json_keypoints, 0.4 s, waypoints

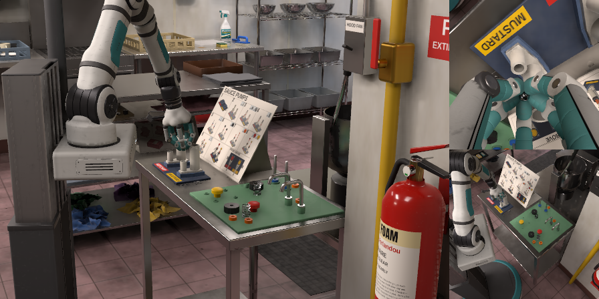R 311 446 119, 19 6 -98, 91 36 20, 8, tips 0 -12 145, 12 -4 145, 7 10 145, -7 9 145, -11 -3 146. Base. Camera 297 -1760 756, 7 96 -28, 100 -7 0
{"arm": {"points": [288.8, 438.1, 237.0, 298.6, 440.9, 116.6, 324.0, 450.8, 122.1], "thumb": [0.0, -12.0, 145.2], "index": [11.6, -3.8, 144.9], "middle": [7.1, 9.7, 145.3], "ring": [-7.1, 9.5, 145.4], "little": [-11.2, -3.5, 145.6]}, "base": [0.0, 0.0, 0.000]}

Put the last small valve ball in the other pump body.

{"arm": {"points": [287.7, 435.5, 200.3, 302.1, 440.5, 80.9, 320.3, 447.6, 85.1], "thumb": [0.0, -6.0, 141.2], "index": [5.6, -1.8, 141.0], "middle": [2.1, 2.7, 140.3], "ring": [-3.2, 3.5, 141.4], "little": [-3.2, -1.5, 140.6]}, "base": [-0.1, -0.1, 0.000]}
